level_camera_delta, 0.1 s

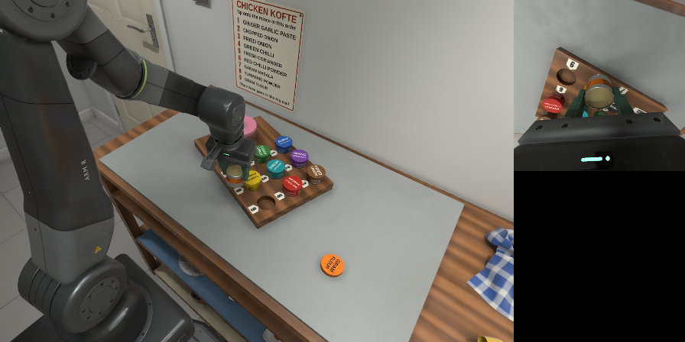R -54 569 552, 6 99 16, -93 0 37, 48. Base. Camera 701, 0 71 70, 100 0 0

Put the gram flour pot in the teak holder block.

R549504483500507499488 B500500500
